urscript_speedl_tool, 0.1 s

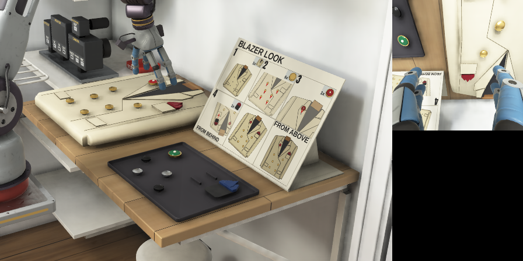R -101 574 1681, 18 98 12, -56 0 83, 126, tips 19 -75 147, 18 74 147, -18 74 147, -18 -74 147. Camera 744, 1 40 91, 100 -3 0

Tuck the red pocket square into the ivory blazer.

halt
